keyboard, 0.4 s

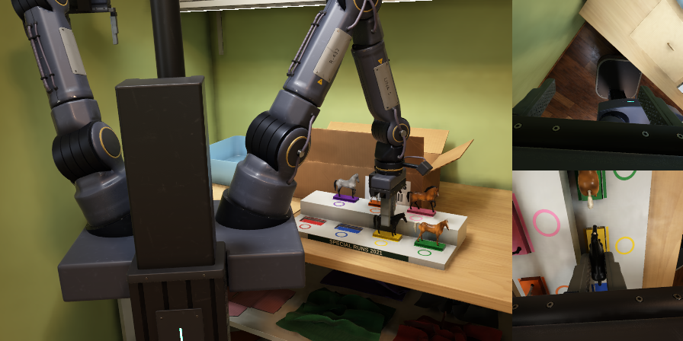R 301 502 1162, 0 100 -1, -57 0 -82, 18. L -447 61 1437, 0 100 0, 100 0 4, 110. Base. Camera 565, -1 30 95, 100 4 0

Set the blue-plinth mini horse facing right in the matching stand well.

R> r2 z13
